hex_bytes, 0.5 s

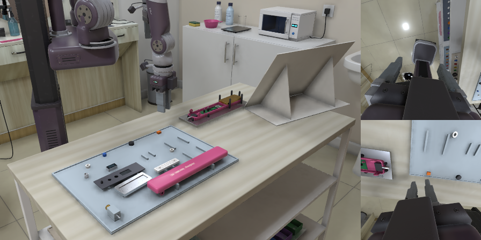R -58 474 1090, -1 100 0, -48 0 -88, 23. L -135 337 1569, 0 100 0, 34 0 -94, 94. Base. Camera 572, 0 43 90, 100 0 0

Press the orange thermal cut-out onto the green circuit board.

79C8E18637FA80ABC1C1C800800800800800800000800800800
